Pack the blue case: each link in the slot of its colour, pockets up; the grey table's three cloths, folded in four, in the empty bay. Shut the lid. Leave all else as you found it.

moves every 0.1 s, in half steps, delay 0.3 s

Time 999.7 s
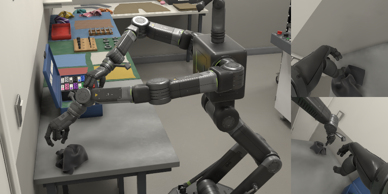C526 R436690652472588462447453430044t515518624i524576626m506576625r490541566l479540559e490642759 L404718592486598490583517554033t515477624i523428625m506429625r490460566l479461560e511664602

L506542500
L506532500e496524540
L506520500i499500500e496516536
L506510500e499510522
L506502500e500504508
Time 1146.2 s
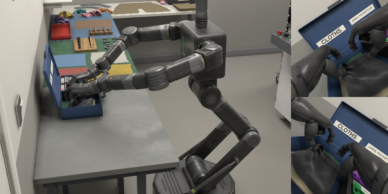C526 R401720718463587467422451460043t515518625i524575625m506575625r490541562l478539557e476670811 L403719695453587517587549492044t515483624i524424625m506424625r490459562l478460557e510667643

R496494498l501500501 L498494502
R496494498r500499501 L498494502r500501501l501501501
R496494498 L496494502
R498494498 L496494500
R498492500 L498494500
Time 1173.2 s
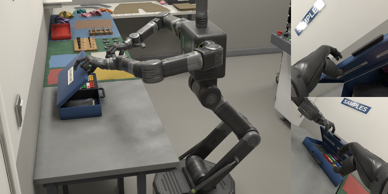C526 R448698778454574451449433445044t515517625i524576625m506576625r490540566l479539559e528663876 L414686709421559485558580511038t515480625i524427626m506427625r490460566l479461560e505663651

L530532503499500514500t500498499
L528534503499500514500
L528536503497500512500t499498499e502528510
L524536503497500512500t499499500e499526512
L522538503497500512500e499528514
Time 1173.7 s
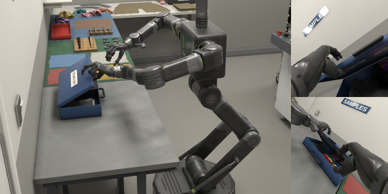C526 R448698778455574451449433445044t515517625i524576625m506576625r490540566l479539559e528663876 L421694710415550483549587510038t515480624i524427626m506427625r490460566l479461560e506670650

L520540501498500510500
L518538501500500510500
L516540501500498510500
L514538501500500510500
L512528501498500508500
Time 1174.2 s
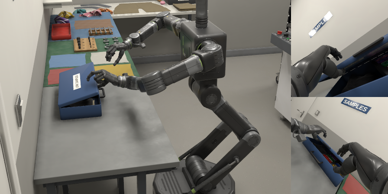C526 R448698778455574451449433445044t515517625i524576625m506576625r490540566l479539559e528663876 L426703712410541483540591507038t514480624i524427626m506427625r490460566l479461560e506678653

L508516498t501498500
L504506498
hold
Lt500499501
hold
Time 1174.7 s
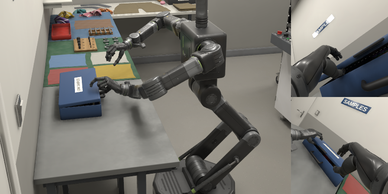C526 R448698778455574451449433445044t515517625i524576625m506576625r490540566l479539559e528663876 L429712712408534482533594506038t515480624i524427626m506427625r490460566l479461560e508685655

hold
L506498500t501500500e496494504
L510498500
L514498501
L516498501
L516498501t500499499
L516498501
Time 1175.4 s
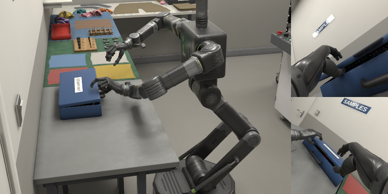C526 R448698778455574451449433445044t515517625i524576625m506576625r490540566l479539559e528663876 L430712712408534482533594506037t515479625i524427626m506427625r490460566l479461560e507685656

L516500501
L518500501
L518500501t499500500
L518500501
L516502501
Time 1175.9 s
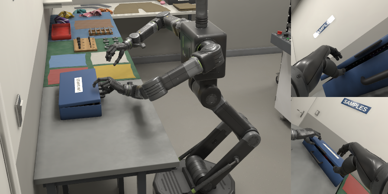C526 R448698778455574451449433445044t515517625i524576625m506576625r490540566l479539559e528663876 L433712713408534482533594506037t516479624i524427626m506427625r490460566l479461560e508685655

L516502501
L514500501t499501500
L514500501t500501500
L514502501
L516502501e498500504
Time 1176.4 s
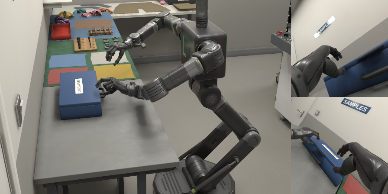C526 R448698778454574451449433445044t515517625i524576625m506576625r490540566l479539559e528663876 L437713713408534482533594506037t515479624i524427626m506427625r490460566l479461560e509687655

L514500501
L512500501
hold
L504500498
hold
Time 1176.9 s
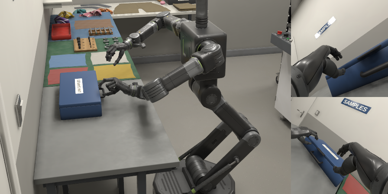C526 R448698778454574451449433445044t515517625i524576625m506576625r490540566l479539559e528663876 L440714714408534482533594506038t515480624i524427626m506427625r490460566l479461560e509687655

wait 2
R502496498t500497500i500503500m500503500 L506492496t500503500i500497500m500497500
R504494496t500492500i500508500m500509500 L512484493502502496500t500508500i500491500m500491500
R506492496500502500500t500486500i500514500m500514500 L521472487502506492500t500513500i500486500m500486500
R508490496t500483500i500517500m500516500 L527464483502508490500t500517500i500483500m500483500
R508490496i500512500 L533456477501508488500t500516500i500485500m500485500e512458453
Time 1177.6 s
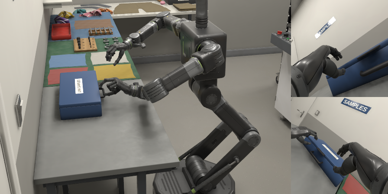C526 R448698778454574451449433445045t515517625i524577625m506577625r490540566l479539559e528663876 L441714714408534482534594506039t515480624i524427626m506426625r490460566l479461560e509687654

R508488496500502502500m500506500 L537454474501510486500e516452449
R508484496500504502500 L539454470501510484500e525450443
R510484496 L538456466503510482500
R512480497498504502500 L538456462501510482500
R512482497 L538458460501510484500
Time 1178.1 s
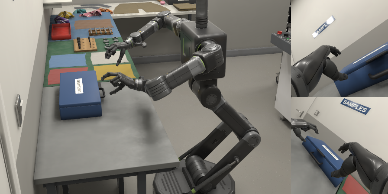C526 R449696778453574451449433446082t515498625i524596625m506595625r490540566l479539559e529662876 L448705710410543488543590505081t515501624i524405626m507405625r490460566l479461560e512679644

R512482495498504502500 L538460460501510484500
R508484494 L536460462501510484500e555452444
R508488494500502502500 L529468469501508486500e546454456
R506488496500502502500 L521476475500506490500
R506488498 L515482481500504492500
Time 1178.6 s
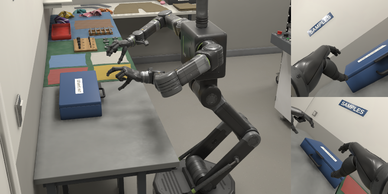C526 R452692777451573452448431449083t515497625i524596625m506596625r490540566l479539559e531661877 L458695702417556496556583502084t515503624i524404626m507404625r490460566l479461560e523667628

R504490498498502500500 L513484485500502494500
R504494498 L508490490500502496500
R502498498500502500500
R500498498
hold
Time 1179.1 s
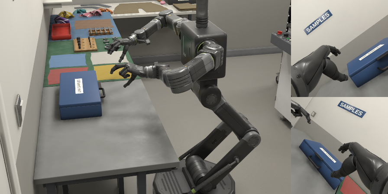C526 R453689777449572452448431450083t515497625i524596625m506596625r490540566l479539559e532660877 L464690696423563501563577499084t515503624i524404626m507404625r490460566l479461560e533659620

hold
hold
hold
R500500498 L500500498
hold
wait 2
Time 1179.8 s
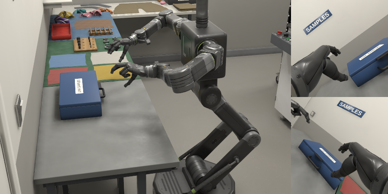C526 R453689777449572453447431451083t515497625i524596625m506596625r490540566l479539559e532661877 L464689696423564501564577499084t515503624i524404626m507404625r490460566l479461560e534659619

L500500500
hold
hold
L500498498
hold
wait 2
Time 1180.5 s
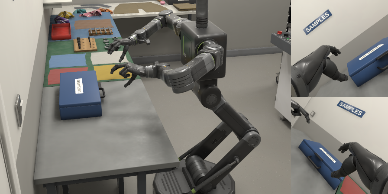C526 R453689777449572453447431451083t515497625i524596625m506596625r490540566l479539559e532661877 L464689696423564501564577499084t515503624i524404626m507404625r490460566l479461560e534659619

hold
hold
hold
hold
hold
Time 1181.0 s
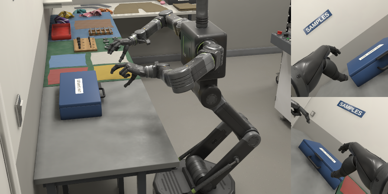C526 R453689777449572453447431451083t515497625i524596625m506596625r490540566l479539559e532661877 L464689696423564501564577499084t515503624i524404626m507404625r490460566l479461560e534659619

done
